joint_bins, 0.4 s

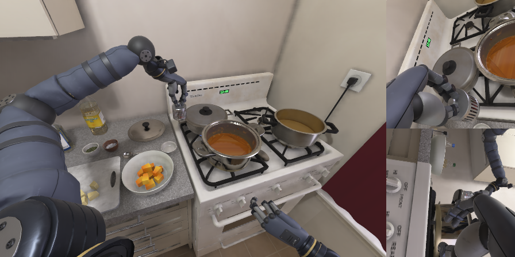R joints 37 52 -77 112 21 16 -32, 454 -24 949, 76 56 -32, -43 81 40, 34, tips 15 22 124, 24 72 126, 6 71 125, -10 40 66, -21 39 60. L joints 108 74 -87 103 88 -74 19, 533 371 1194, 0 -1 -100, -98 20 0, 6, tips 14 -40 124, 23 -59 125, 6 -63 125, -10 -43 56, -22 -42 51. Torso joints 748. Base. Head 32 38. Camera 124 46 1472, 67 42 -61, 53 -85 0

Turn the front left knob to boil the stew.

124 102 94 92 97 166 94 91 128 128 128 128 128 128 128 128 128 128 128 128 128 128 128 127 128 128 129 128 129 128 0 128 128 128 128 128 128 128 128 128 128 128 128 128 128 128 130 128 128 128 128 128
